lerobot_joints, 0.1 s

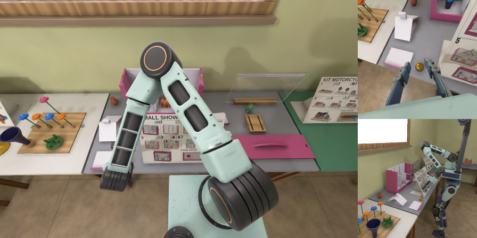R joints -25 70 60 135 56 -80 137, 226 400 140, 52 29 -81, 50 -86 2, 46. Torso joints 407. Base. Camera -9 134 811, 56 -1 -83, -1 -100 0
{"j1.pos": -25.4, "j2.pos": 69.7, "j3.pos": 60.0, "j4.pos": 134.5, "j5.pos": 55.6, "j6.pos": -80.1, "j7.pos": 137.2, "grip.pos": 33, "t1.pos": 406.9, "forward.pos": 0.0, "left.pos": 0.0, "turn_left.pos": 0.0}

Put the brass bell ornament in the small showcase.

{"j1.pos": -26.1, "j2.pos": 70.8, "j3.pos": 59.1, "j4.pos": 134.6, "j5.pos": 54.4, "j6.pos": -80.5, "j7.pos": 138.7, "grip.pos": 33, "t1.pos": 407.0, "forward.pos": -0.2, "left.pos": 0.0, "turn_left.pos": 0.0}
